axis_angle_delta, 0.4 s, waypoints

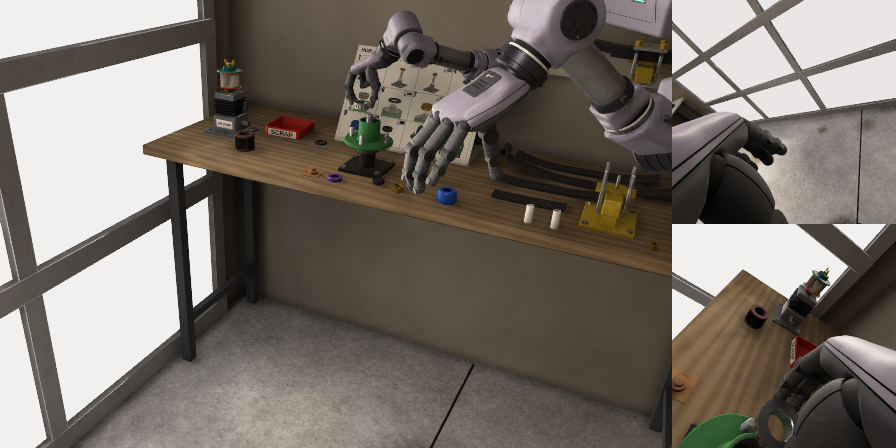R 438 -472 185, 0 1 -100, 62 -79 0, 40, tips 14 19 124, 23 74 125, 5 74 125, -12 43 56, -28 39 52. L 593 425 346, 0 0 -100, -100 0 0, 96, tips 15 12 123, 26 -105 124, 5 -106 125, -16 -106 122, -40 -102 103. Base. Camera 940 1120 644, -24 -86 -44, -97 25 4

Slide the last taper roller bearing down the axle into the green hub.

right position: -1.8 1.6 -0.1; rotation: 0.04 0.13 -0.99 3.5; gripper: 2.6; thumb: 0.1 1.1 -0.2; index: -0.1 -0.6 -0.1; middle: 0.0 -0.7 -0.2; ring: 0.0 0.0 0.0; little: 0.0 0.1 -0.1
left position: 0.0 0.0 0.0
base: 0.0 0.0 0.0
